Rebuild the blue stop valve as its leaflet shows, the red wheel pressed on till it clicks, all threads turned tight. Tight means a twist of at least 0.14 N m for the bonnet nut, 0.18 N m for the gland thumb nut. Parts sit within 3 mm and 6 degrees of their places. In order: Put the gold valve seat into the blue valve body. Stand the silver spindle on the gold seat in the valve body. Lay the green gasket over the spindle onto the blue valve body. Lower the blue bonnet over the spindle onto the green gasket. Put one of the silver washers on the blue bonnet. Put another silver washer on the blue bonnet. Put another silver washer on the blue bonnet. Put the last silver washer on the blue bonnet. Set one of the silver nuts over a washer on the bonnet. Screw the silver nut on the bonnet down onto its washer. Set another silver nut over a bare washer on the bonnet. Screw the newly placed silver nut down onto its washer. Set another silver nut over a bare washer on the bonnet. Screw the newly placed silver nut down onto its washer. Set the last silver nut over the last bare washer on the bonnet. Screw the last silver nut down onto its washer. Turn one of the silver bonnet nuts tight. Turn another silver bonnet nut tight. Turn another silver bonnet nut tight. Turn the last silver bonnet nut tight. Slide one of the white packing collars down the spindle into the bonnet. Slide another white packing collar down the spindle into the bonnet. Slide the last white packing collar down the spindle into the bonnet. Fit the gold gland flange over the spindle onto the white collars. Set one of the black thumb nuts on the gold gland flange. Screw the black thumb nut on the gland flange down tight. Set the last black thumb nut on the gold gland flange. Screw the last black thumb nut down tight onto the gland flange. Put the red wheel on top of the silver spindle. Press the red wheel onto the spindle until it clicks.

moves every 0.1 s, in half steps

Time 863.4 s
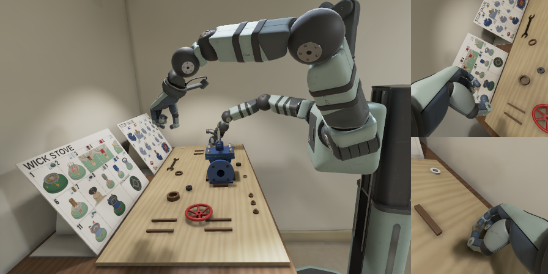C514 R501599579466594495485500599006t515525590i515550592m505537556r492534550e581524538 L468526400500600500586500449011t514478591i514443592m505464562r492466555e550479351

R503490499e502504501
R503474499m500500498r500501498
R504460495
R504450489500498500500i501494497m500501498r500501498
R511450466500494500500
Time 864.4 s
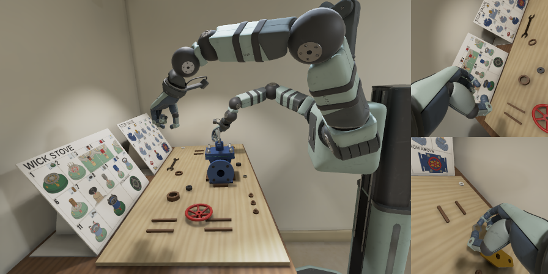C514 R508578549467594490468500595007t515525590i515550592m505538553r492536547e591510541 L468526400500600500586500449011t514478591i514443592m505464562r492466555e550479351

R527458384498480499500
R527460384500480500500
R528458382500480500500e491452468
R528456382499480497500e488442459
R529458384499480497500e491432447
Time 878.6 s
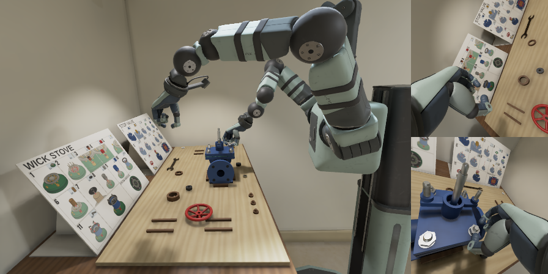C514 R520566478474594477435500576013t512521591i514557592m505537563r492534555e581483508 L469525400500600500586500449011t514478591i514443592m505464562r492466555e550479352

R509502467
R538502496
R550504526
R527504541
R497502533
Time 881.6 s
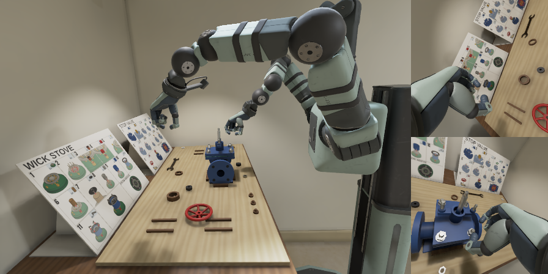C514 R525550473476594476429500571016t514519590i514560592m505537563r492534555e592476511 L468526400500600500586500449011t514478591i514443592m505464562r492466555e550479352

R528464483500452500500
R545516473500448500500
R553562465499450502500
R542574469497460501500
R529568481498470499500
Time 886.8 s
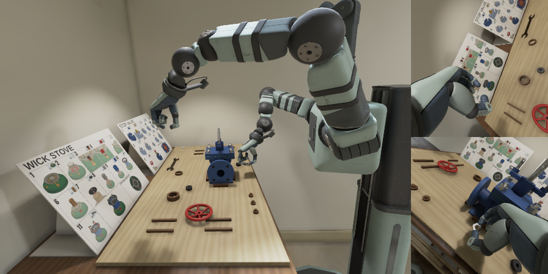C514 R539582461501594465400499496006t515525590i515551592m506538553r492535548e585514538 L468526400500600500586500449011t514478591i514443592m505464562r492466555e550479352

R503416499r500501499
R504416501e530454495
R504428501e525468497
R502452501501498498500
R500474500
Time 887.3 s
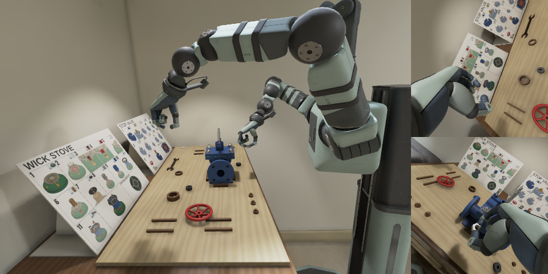C514 R539563461501594465400500496006t515525590i515551592m506538553r492536547e592502537 L468526400500600500586500449011t514478591i514443592m505464562r492466555e550479352

R501490498500500500500
hold
hold
hold
B500498503
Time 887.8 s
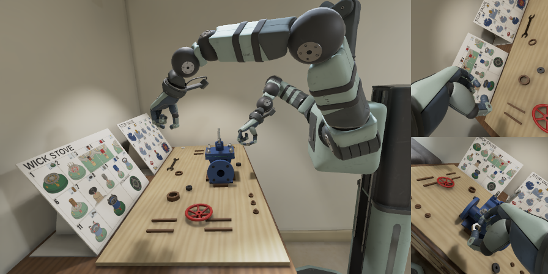C514 R539562460501594465400500496006t515525590i515551592m506538553r492536547e592501537 L468526400500600500586500449011t514478591i514443592m505464562r492466555e550479352

B500491513
B500481528
B501471542
R505498509 B502463553
B502457562
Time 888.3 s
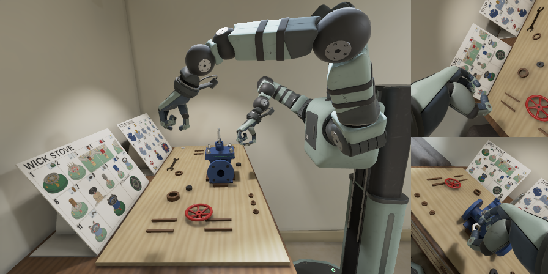C514 R538561462506594466402500482006t515525590i515551592m506538553r492536547e583501544 L477526391500600500592500462011t514478591i514443592m505464562r492466555e562479355

B502453569
B503452572
B504452572
B503454568
B502458562
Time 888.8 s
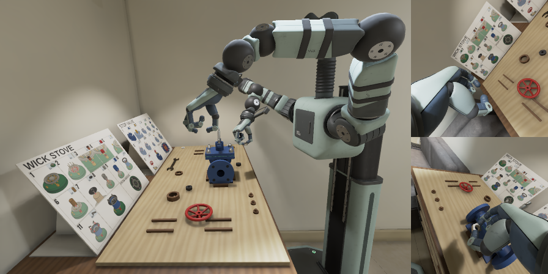C514 R536562463515594469410500456006t515525590i515551592m506538553r492536547e557501554 L496526379500600500599500488011t514478591i514443592m505464562r492466555e588479366

B502464553
B501472541
B500482528
B500491514
hold
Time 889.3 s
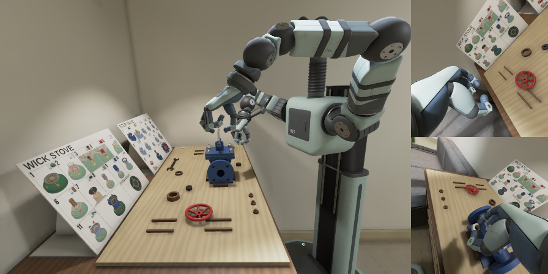C514 R535561464519594471416500446006t515525590i515551592m506538553r492536547e543501556 L505526376500600500600500499011t514478591i514443592m505464562r492466555e600479374

hold
hold
hold
hold
R493490519500492500500
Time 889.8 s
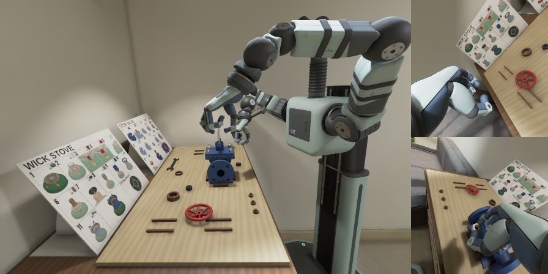C514 R535561464519594471416500446006t515525590i515551592m506538553r492536547e544501556 L505526375500600500600500499011t514478591i514443592m505464562r492466555e600479374

R481480538500484500500
R465466561499472502500
R450454577499462502500
R432442574500452500500
R415440557502448501500
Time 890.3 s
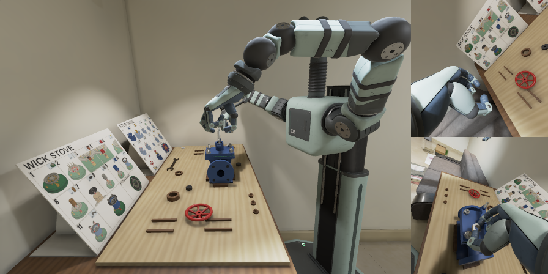C514 R521550481527594478439500421006t515525590i515551592m506538553r492536547e552509573 L505526376500600500600500499011t514478591i514443592m505464562r492466555e600479374

R404444520502448501500
R400452486500450500500e453446408
R411488475500450500500e452450393
R429530478501450503500e452476393
R458560487499458502500
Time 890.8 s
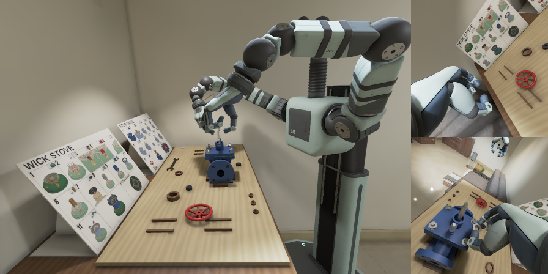C514 R498548479534594494481500402006t515525590i515551592m506538553r492536547e542499551 L505526375500600500600500499011t514478591i514443592m505464562r492466555e600479374

R479570498499470502500
R487562506499484502500t499504499
R486542507
R491522505
R497508503
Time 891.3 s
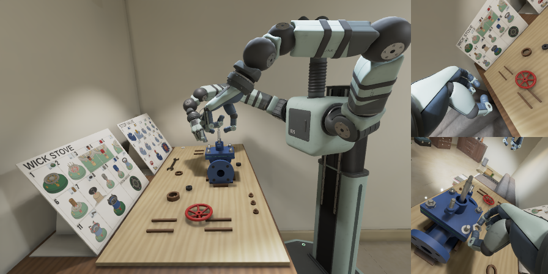C514 R494560480534594497492500400007t514525590i515551592m506538553r492536547e536504544 L505526376500600500600500499011t514478591i514443592m505464562r492466555e600479374

hold
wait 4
R504496500
hold
hold
hold
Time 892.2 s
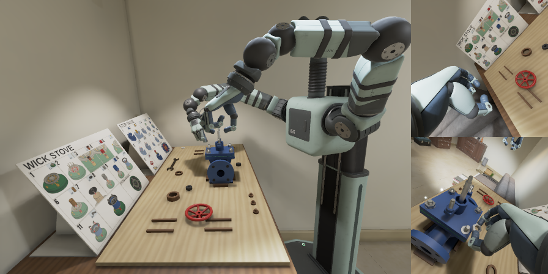C514 R494560479534594497492500400006t514525590i515551592m506538553r492536547e536504544 L505526375500600500600500499011t514478591i514443592m505464562r492466555e600479374

R512502498
R521506495
R520506497
R516506498
R509506499
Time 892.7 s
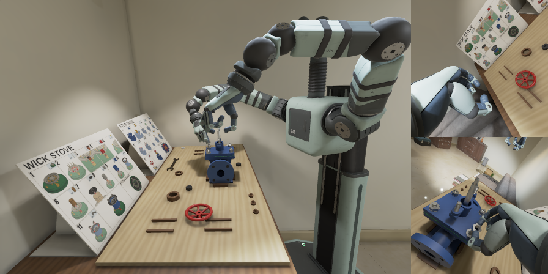C514 R498561479534594497491500400006t514525590i515551592m506538553r492536547e537505546 L505526376500600500600500499011t514478591i514443592m505464562r492466555e600479374

R504506500
R502508501
R502512501
R502514501
R502512501
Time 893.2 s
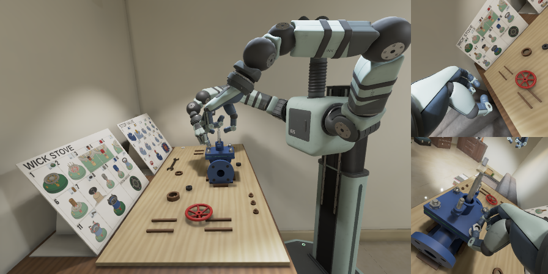C514 R498564478534594497492500400006t514525590i515551592m506538553r492536547e536506547 L505526375500600500600500499011t514478591i514443592m505464562r492466555e600479374

R502506501
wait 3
R504500501t501503499i501496499
R504502501t500501500i500499500
Rt500499500i500501500
hold
Rt500499500i500501500
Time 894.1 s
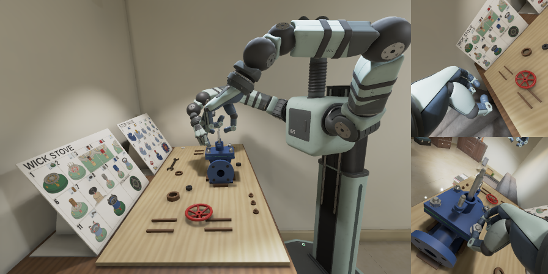C514 R498565479534594497492500400008t514524590i515552592m506538553r492536547e536507547 L505526375500600500600500499011t514478591i514443592m505464562r492466555e600479374

Rt500498500i500501500
Rt499496500i499503500
hold
Rt500499500i499504500m500499503r500499502
Rt501501500m500500505r500498505
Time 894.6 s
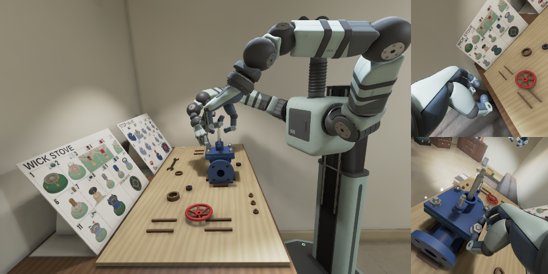C514 R498566479534594497492500400013t513521590i514556592m506537554r492535548e536507547 L505526375500600500600500499011t514478591i514443592m505464562r492466555e600479374

R506498502m500500505r500498506
R516498502m500500505
R527498502m500499504r500500504
R522498509m500499504
R506498517
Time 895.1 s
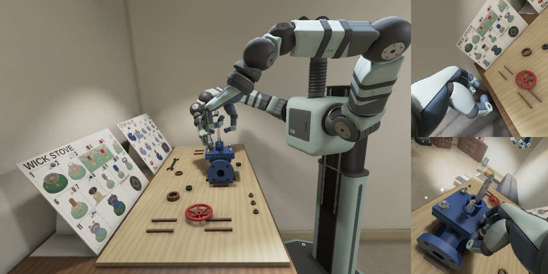C514 R502565480534594497492500400013t514522590i514557592m505536562r492534555e538507550 L505526375500600500600500499011t514478591i514443592m505464562r492466555e600479374

R474498518
R452500507
R458502486500502500500
R486502471i500496498
R526498474
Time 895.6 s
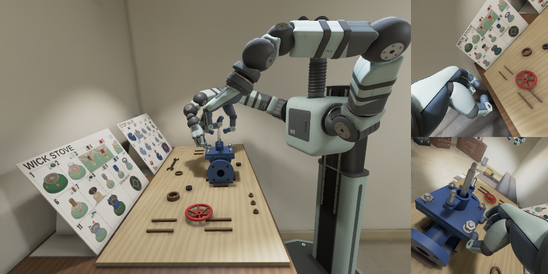C514 R495566477534594497491500400013t514521590i514557591m505536562r492534555e535507544 L504526375500600500600500499011t514478591i514443592m505464562r492466555e600479374

R555496492i500499500e508506529
R550498515
R523498529t504503499
R479498526
R449502510t500501500
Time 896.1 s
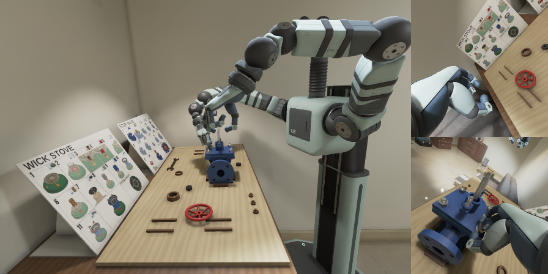C514 R499565481534594497492499400013t515522590i514559593m505536562r492534555e537507550 L506526375500600500600500499011t514478591i514443592m505464562r492466555e600479374

R454502486i500499499
R485502473
R529498477t500499500
R557496492
R551498514
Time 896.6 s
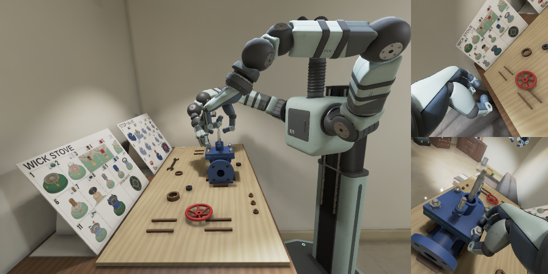C514 R501566478534594497491500400013t512521591i514557591m505536562r492534555e536507547 L504526376500600500600500499011t514478591i514443592m505464562r492466555e600479374

R522498526t504501500
R477500525
R449500510
R456502487
R485502473i500497499
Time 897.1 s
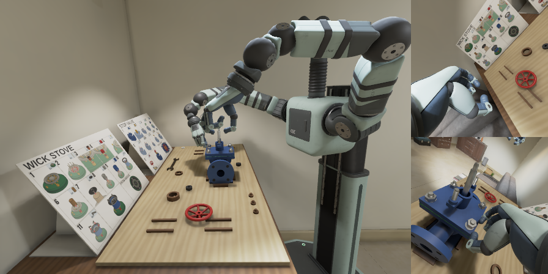C514 R494566479534594497491500400012t515522591i514557591m505536562r492534555e535507545 L504526375500600500600500499011t514478591i514443592m505464562r492466555e600479374

R529498477
R558496491
R551498514e511508537
R520498530t503503499
R477500525t501501499
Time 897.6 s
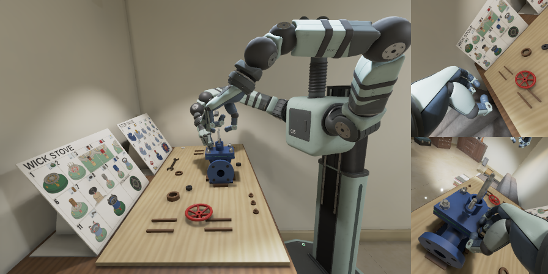C514 R501566481534594497491500400012t515522591i514557591m505536562r492534555e538508551 L505526376500600500600500499011t514478591i514443592m505464562r492466555e600479374

R449500510
R456502487t499500500
R485502473
R527498474
R555496492
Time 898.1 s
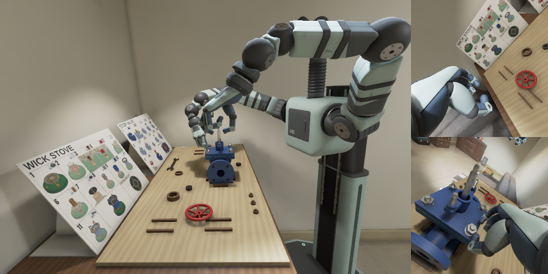C514 R497566477534594497491500400013t509521590i514557591m505536562r492534555e535508545 L504526376500600500600500499011t514478591i514443592m505464562r492466555e600479374

R552498516
R526498527t506501500
R480500524t502501500
R449502510
R454502486
